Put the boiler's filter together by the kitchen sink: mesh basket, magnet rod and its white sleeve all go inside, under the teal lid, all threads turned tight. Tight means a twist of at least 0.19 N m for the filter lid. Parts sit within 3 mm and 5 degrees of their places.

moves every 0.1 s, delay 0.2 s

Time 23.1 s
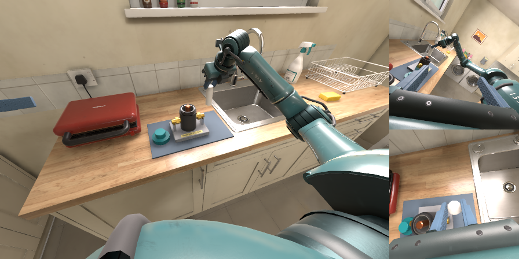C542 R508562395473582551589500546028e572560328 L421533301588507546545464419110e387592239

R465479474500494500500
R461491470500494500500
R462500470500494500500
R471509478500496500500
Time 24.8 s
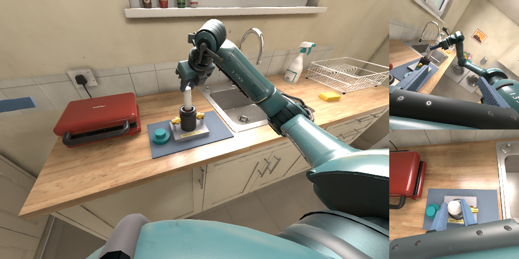C542 R486564377467582547582500557028e562564329 L421533301588507546545464419110e387592239

R500530500e506517492
R500524500e504515493
R500516499
R500508500
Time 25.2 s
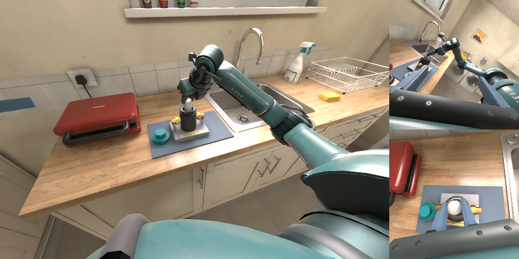C542 R486577377467582547582500557028e565571326 L421533301588507546545464419110e387592239

R500503500
hold
hold
R500501500499500500513
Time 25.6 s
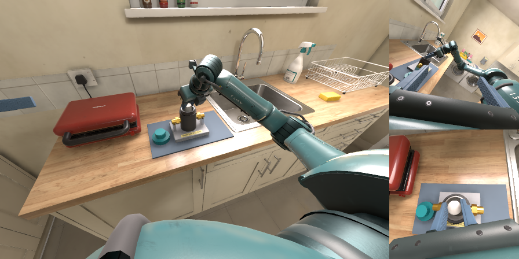C542 R486580377467582547582500557028e565572326 L421532301588507546545464419110e387592239

R500500500
hold
hold
hold
